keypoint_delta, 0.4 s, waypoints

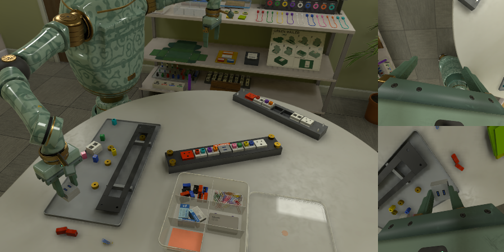R -343 650 559, 0 100 0, -55 0 -84, 36. L 114 530 1388, 0 100 0, -49 0 -87, 110. Base. Camera 763, 1 61 80, 100 -1 0

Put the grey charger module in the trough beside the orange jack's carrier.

R501500500492500493503499509 L500500500500500500500500500 B506510496
